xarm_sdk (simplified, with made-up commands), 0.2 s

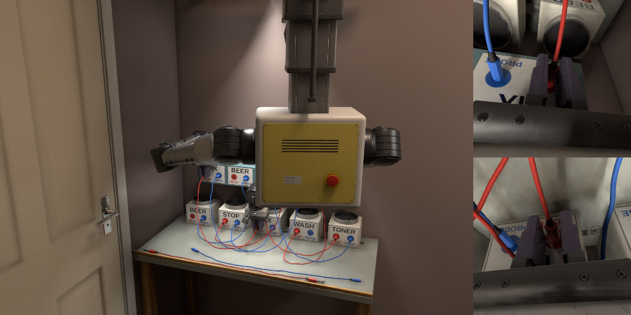R 515 147 54, 20 -7 -98, 30 95 -1, 21. L 624 395 263, 12 -3 -99, 30 96 1, 13. Base. Camera -1232 135 838, 96 6 -26, 6 -100 -1
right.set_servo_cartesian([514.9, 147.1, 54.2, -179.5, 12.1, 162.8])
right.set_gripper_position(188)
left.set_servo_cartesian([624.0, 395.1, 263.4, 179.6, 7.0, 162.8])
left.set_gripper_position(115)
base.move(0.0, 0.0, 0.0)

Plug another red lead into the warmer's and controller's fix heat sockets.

right.set_servo_cartesian([515.5, 146.6, 54.2, -179.5, 12.2, 162.8])
right.set_gripper_position(251)
left.set_servo_cartesian([625.0, 393.9, 263.4, 179.8, 7.4, 162.6])
left.set_gripper_position(251)
base.move(-0.2, 0.1, 0.0)
